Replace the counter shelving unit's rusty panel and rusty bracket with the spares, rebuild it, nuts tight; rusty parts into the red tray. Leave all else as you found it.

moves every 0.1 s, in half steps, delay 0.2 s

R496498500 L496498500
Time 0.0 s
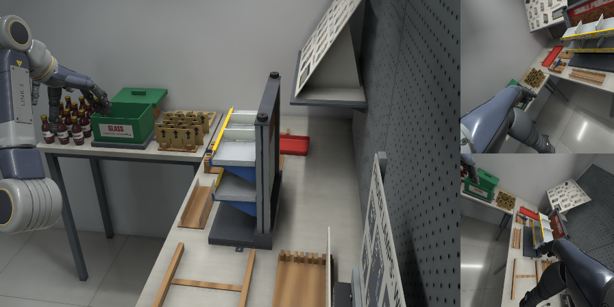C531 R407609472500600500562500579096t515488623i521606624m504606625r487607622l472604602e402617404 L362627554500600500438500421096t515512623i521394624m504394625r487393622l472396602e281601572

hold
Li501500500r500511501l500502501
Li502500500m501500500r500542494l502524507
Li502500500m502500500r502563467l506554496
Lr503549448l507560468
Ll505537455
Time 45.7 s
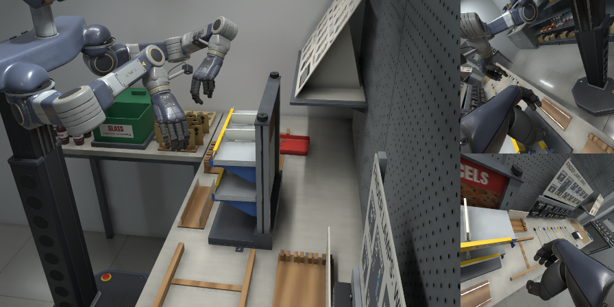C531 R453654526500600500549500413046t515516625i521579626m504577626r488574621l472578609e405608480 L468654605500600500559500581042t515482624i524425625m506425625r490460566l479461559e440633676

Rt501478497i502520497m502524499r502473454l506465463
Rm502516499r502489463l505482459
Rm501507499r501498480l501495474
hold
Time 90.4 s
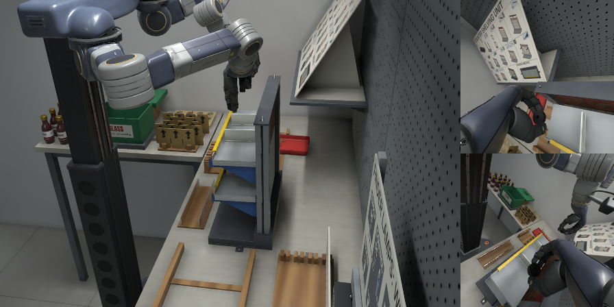C531 R492630529500600500494500600024t515526624i524565625m506564625r490541561l478540555e439581452 L503631587500600500412500452023t515473624i524435624m507435625r490457557l478459551e497566648

R498554504500538500500t501511498i499495499m500496499r500501497l501501498 L496558500500534500500t500487497i499504499m499509497
R500558502500538500500i499494499m500495499e480506493 L498560502500534500500t500489497m500508497r500500499
R500560500500536500500t501509498r500501497l500501498e482502493 L500562502498534500500t500493499i500501500m500506498
R500558500500536498500t501507498i499495499m500497499r500501497l500501498e488498497 L500560502498532500500t500494499e496542530
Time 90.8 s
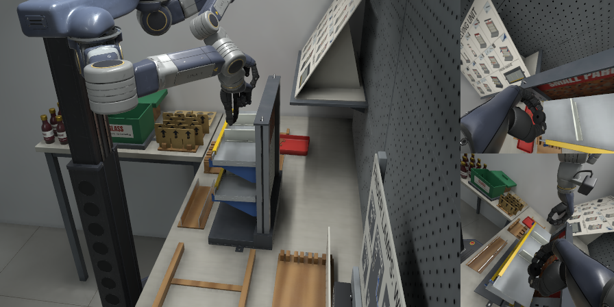C531 R491642529500600500523501597022t515528624i524566625m506564625r490542559l479540554e433583450 L502643587500600501403500476021t515472624i523436625m506435625r490457557l478459552e497571652

R500554502500534498500t500505499i499497499m500498499r500501498e494494498 L498552502500528500500t499495499i501500500m500505499r500500501
R500548502500528498500t500504499m500499499r500500501e504494502 L500544502500522500500t499496499m500504499r500501502l501500501
R498540500500520500500t500503499i500498499r500499502l500499502e510498505 L500536502498514500500t500497499i500499500m500503499r500501503l501501502
R498534500500512500500t500502500m500499500r500499503e506504500 L500530502498506500500r500501503l501501503
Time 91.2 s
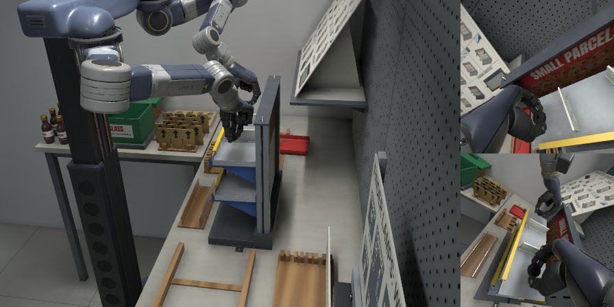C531 R492655529500600500547500589023t515527624i523565625m506564625r490543557l478541552e432582450 L502655587499600501400499498023t515473625i524436625m506435625r490458557l478459552e496578657

R498530502r500499503l501499503e508508501 L498526500500502498500r500501503l500501503
R498524502t501507499i500497500m500498500 L498522500500502498500r500501503
R498512500m500498499r500500499l501500500 Lt500495499i500501500m500504498r500500501
Rt501505499 L498502502
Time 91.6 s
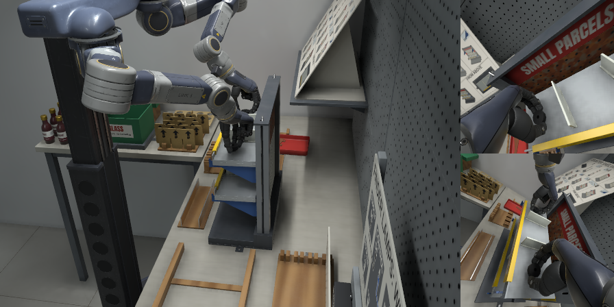C531 R492661529500600500551500586023t515527625i524565625m506564625r490541561l479540555e434583450 L503662587500600500400500502023t515473624i524435625m506435625r490459561l478460555e497582657

Rt500503499i499498499m500499499r500500499 Lm500504499
Rt500502499r500500501l500500501 Lr500500499
Rr500500502
Ri500499500m500500501l500500502
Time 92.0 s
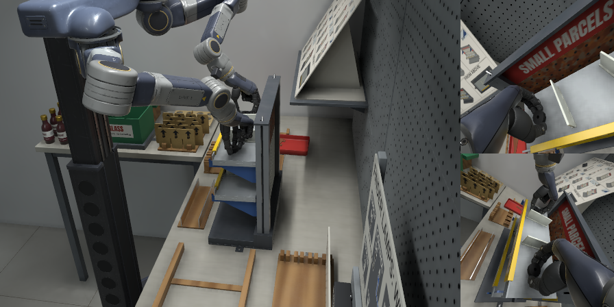C531 R492662529500600500551500586023t515527624i524566625m506564625r490541560l479540555e434583450 L503662587500600500400500502023t515473624i524436625m506435625r490459561l478460556e497582657

R500500502t501507499i500497500m500498500l500500501 L498500504
Rt501511498i499495499m500496499r500500498l500500498 L500500504
R500500502t501510498m500496498
Rt501507499r500500497
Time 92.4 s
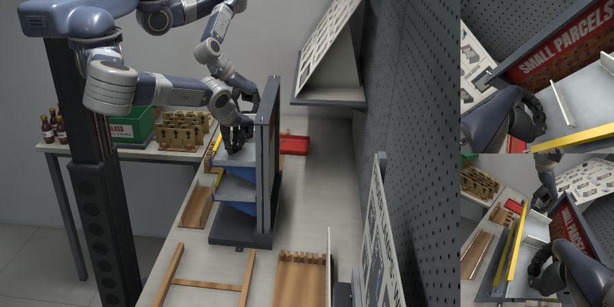C531 R492662529500600500551500586022t515528624i524566626m506564625r490541561l479540556e434583450 L503662587500600500400500502023t515473624i524436625m506435625r490459561l478460556e497582657

Rt500505499i500496499m500497499r500501498l500501498 L498500502
Rt500504499i500497499m500499500l500501499 Ll501500499
Rt500502500i500499500r500500501 Lt500498500m500502500
Rt500501500i499500500m500500499l500499501 Lt500501500m500499500l500500501
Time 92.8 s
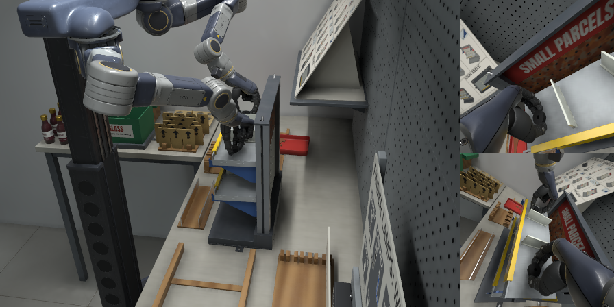C531 R492662529500600500551500586022t515527625i524565625m506564625r490542558l478541553e434584450 L503662587500600500400500502023t515473624i524436625m506435625r490459561l478460555e497582658

Rt500499500i499502500m500502500 Lt500502500i500498500m500498500l499500501
Rt500498500i500503500m500503500 Lt500503500i500496500m500497500
Rt500496500i500504500m500504500 Lt500504500i500495500m500496500
Rt500494500i500507500m500507500r500499502l501500502 Lt500505500i500493500m500493500r500500502l501500501
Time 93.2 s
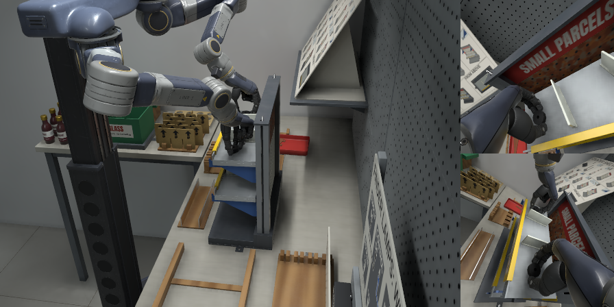C531 R492662529500600500551500586026t515525625i523567625m506566625r490542560l478540554e434584450 L503662587500600500400500502027t515476624i524434625m506433625r490459561l478460556e497582658

Ri500505500m500507501r500500502l500500503 Ll501500502
Rr499500503l500500503 Lt500502500i500496500r500501503l501501502
Rr499500503l500500502 Lr500501503l500500502
Rr500500502l501500502 Ll500500502
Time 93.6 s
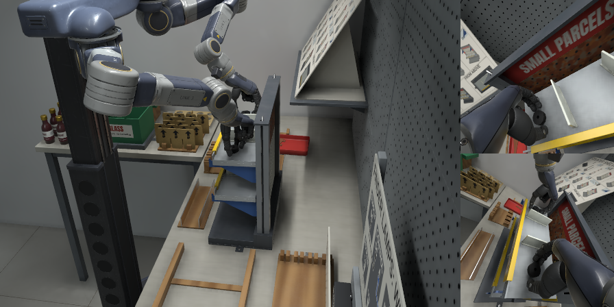C531 R492662529500600500551500586038t515520625i523573625m506573625r490541562l478540556e434584450 L503662587500600500400500502038t515480624i524427625m506427625r491459563l479461558e497582658

R498486502r500500502 L498488502r500500502
R498468502t500502500i501499500m500499500r500499502l501499502 L498472502i500499500m500499500
R498446498502506500500t500506500i501495500m500494500r500499502 L498448498t500508500i500491500m500491500
R497426492504514502500t500506500e472458498 L499424492500502500500e488450505
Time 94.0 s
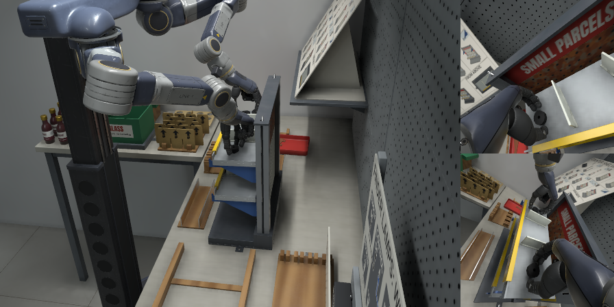C531 R492659529500600500551500586039t515520625i523573626m506573626r490541565l479539559e433582450 L503659587500600500400500501039t515481624i524426625m506426625r491460566l478461559e496581658

R497426484506522502500t500503500i500499500m500499500e462466495 L499410482500506500500i500494500e484442501
R498444476506530504500t501512497i499494499m500495498r500500499l500501499e456490491 L502406470500508500500e492470501
R498458472508536507500t500502500i500499500m500498500r500500501l500501500e456494493 L507408460500510500500e502492496
R500462472510536507500t501507498i499496499m500495499r500500499l500500499e458500493 L511412453500512500500e511504483
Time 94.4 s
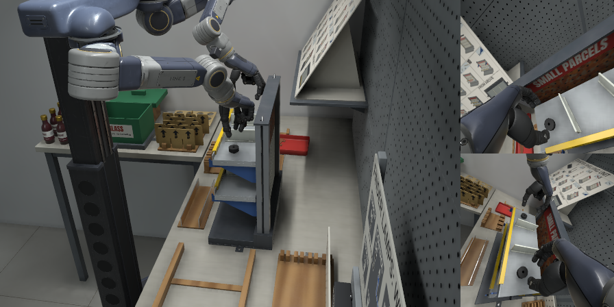C531 R492644526498600504564498577026t515527624i524569625m506568625r490540566l479539559e425576449 L504641583500600500400500505055t515488624i524418625m506418625r491460566l478461560e494571659

R500462474510536505500t500495501i500501500m500501501r500500501l500500501e458500493 L522430441500512500500e522512463
R500460474508536505500e460494497 L535456428500512502500e528506446
R500460472508536507500e462498495 L543482423500510500500
R498462474510536507500m500501500e466504498 L545504425500508498500
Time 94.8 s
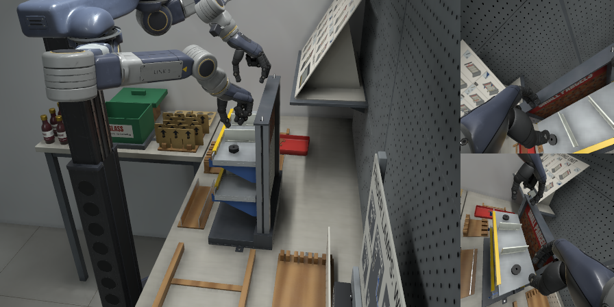C531 R492636520496599512583497555024t515528624i523567625m506566625r490540566l479539560e415575448 L509626570500600500401500514056t515488624i524418625m506417625r491460566l478461560e498572651

R496460474510536505500e466510498 L538512438
R496460474508536505500e468498500 L529510456498504500500
R498462476508534505500e474490502 L516506477
R497462480508534505500e482496503 L504502496
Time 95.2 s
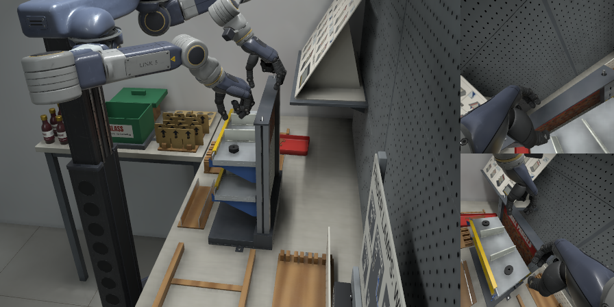C531 R492627513496598520595497530026t515526624i524567625m506567625r490540567l479539560e407575447 L518627556499600501402499519056t515488624i524418625m506417625r491460566l478461560e501573640

R497468484506528504500e488500501 L500500504
R497478488504520504500
R499486492502512502500
hold
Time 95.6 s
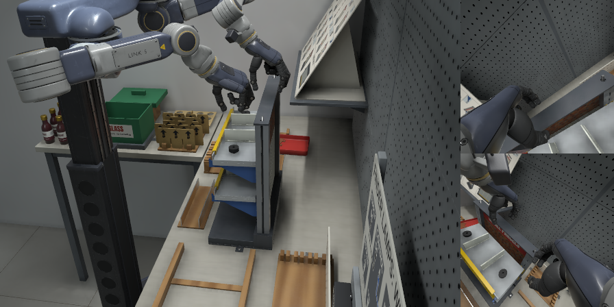C531 R492621509498597525600500509026t515526624i524567625m506567625r490540567l479539560e402574448 L518627555500600500402500519056t515488624i524418625m506417625r491460566l478461560e502574639

R500498502500500500500
R498500504
hold
hold
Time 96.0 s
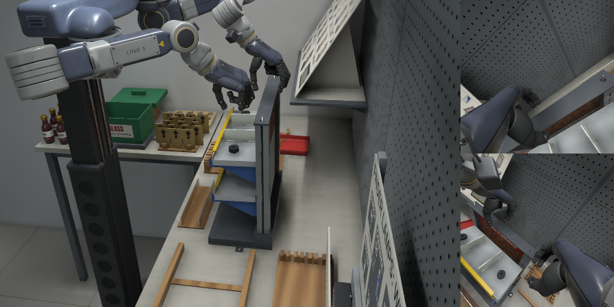C531 R492620509498597526600500507026t515526624i524567625m506567625r490540567l479539560e402574448 L518628555500600500402500519056t515488624i524418625m506417625r491460566l478461560e502574639

hold
R496498504 L496498504
hold
R498498504 L498498504
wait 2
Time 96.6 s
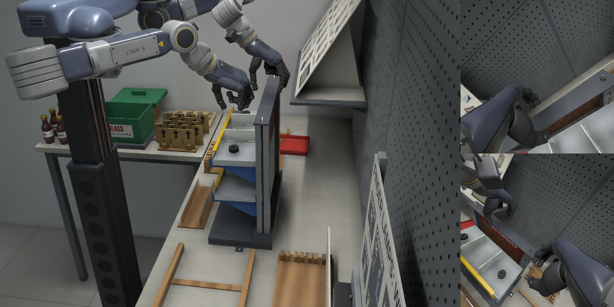C531 R492620509498597526600500507026t515526624i524567625m506567625r490540567l479539560e402574448 L518627555500600500402500519056t515488624i524418625m506417625r491460566l478461560e502574639

L498514502
L500528502
L500532500
L500530500
L500518502
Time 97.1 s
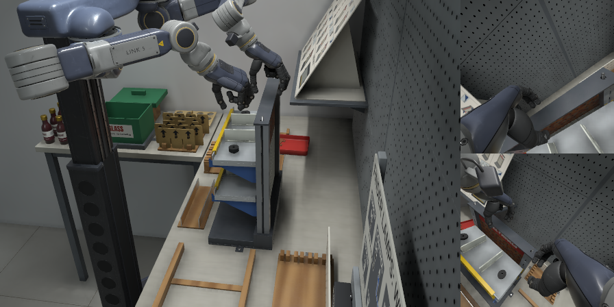C531 R492620509498597526600500507026t515526624i524567625m506567625r490540567l479539560e402573448 L519631555500600500402500519056t515488624i524418625m506417625r491460566l478461560e502577639

hold
hold
Lt500494500i500504500m500504500
Lt500488500i500512500m500512500
L498500502t500496500i500505500m500506500
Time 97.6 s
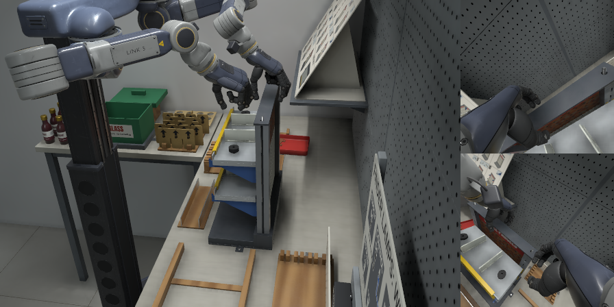C531 R492620509498597526600500507026t515526624i524567625m506567625r490540567l479539560e402573448 L519635555500600500402500519055t515488624i524418625m506418625r491460566l478461560e503578639

Lt501487498i499505500m500505499r499500499l500500499
Lt502470491i499513497m500513495r500500497l500500497
Lt505455481i498523494m499521492r500500497l501500497
Lt505456480i498525493m499523491r500500497
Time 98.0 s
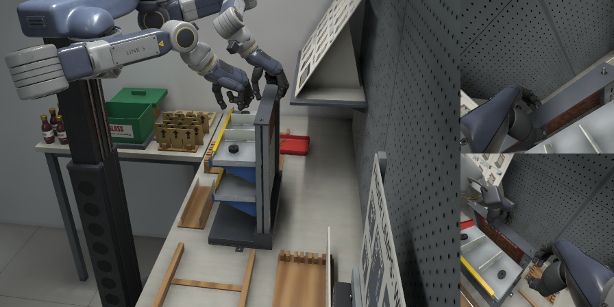C531 R492620509498597526600500507026t515526624i524567625m506567625r490540567l479539560e402573448 L519635555500600500402500519036t515477624i523426625m506426625r490460565l478461559e503578638

Lt505458481m499523491r500500497l501499498
Lt504461484i497522494m500521493r500500497l501499498
Lt503467487i498518495m500517494r500500497l500500498
Lt502473491i498514497m499513496r500500497l500500498
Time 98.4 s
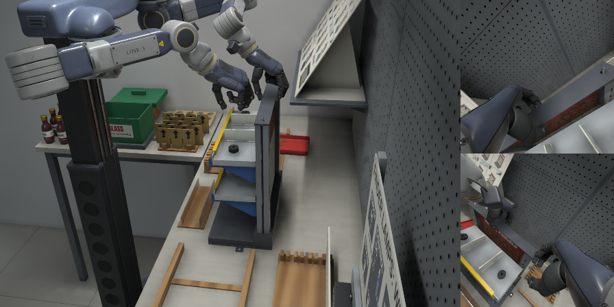C531 R492620509498597526600500507026t515526624i524567625m506567625r490540567l479539560e402573448 L519635555500600500402500519033t515476624i524427625m506427625r490460561l479460555e503578638

Lt501480494i499510498m499509497l500500498
L498496504t501487497i499507499m499506499r500499498l500499498
L498486504t501489498i500506499m500505499l500499498
L498474502m500506499
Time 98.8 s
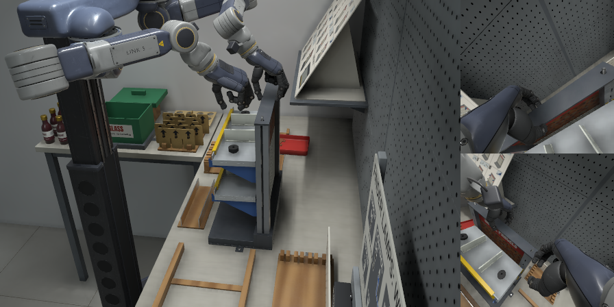C531 R492620509498597526600500507026t515526624i524567625m506567625r490540567l479539560e402573448 L519635555500600500402500519035t515477624i523427625m506427625r491460558l479460553e503578639

L498466502t501484496i499508498m500508497r499499499l500499499
L492464503t502479495i499510498m500510497e496480502
L476474506500500498500t502478494i499511498m500511497r499499499e496480502
L455488509t502475493i499512498m500512497r500498499e496484498
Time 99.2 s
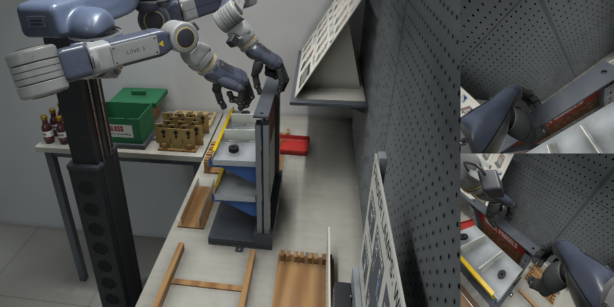C531 R492620509498597526600500507026t515526624i524567625m506567625r490540567l479539560e402573448 L518628555500600500402500519035t515477624i523427625m506427625r490459557l478458551e502575639

L433502512500500498500i499512497
L419514515500500496500t502476493m499511496
L427538513t502478494i499511498
L445562510500500498500e509522479
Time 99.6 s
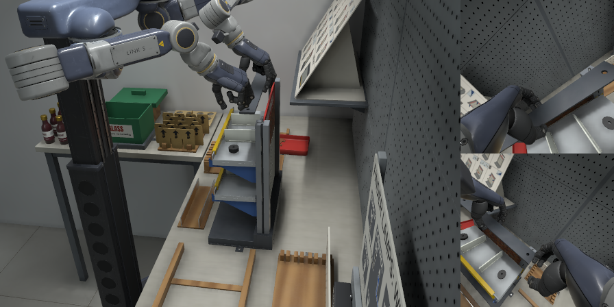C531 R492620509498597526600500507026t515526624i524567625m506567625r490540567l479539560e402574448 L505629557502600500402502519034t515477624i524428625m507427625r490457556l478458551e502573637

L470576506t502479494i499510498m500510497e509530481
R502500506 L490578505m500509497e507536484
R509504517504504500500e522512495 L498562504t502480495e505532490
R518508531506508500500e543522493 L498540504e504524496
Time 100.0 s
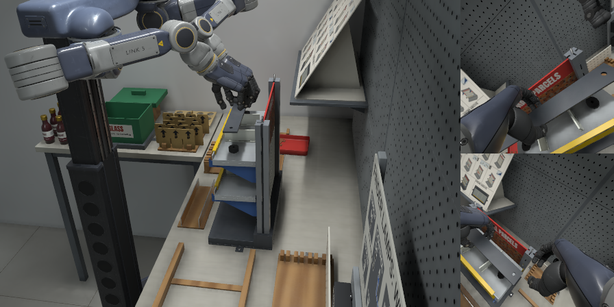C531 R492620509498597526600500507026t515526624i524567625m506567625r490540567l479539560e403573448 L498644558503600500402503519035t515477624i524427625m507427625r490457556l478458551e504579633

R533514550510512499500 L498520504e502512500
R546518567512514497500
R553520578514516497500e604514509
R557522580516518499500e611540513
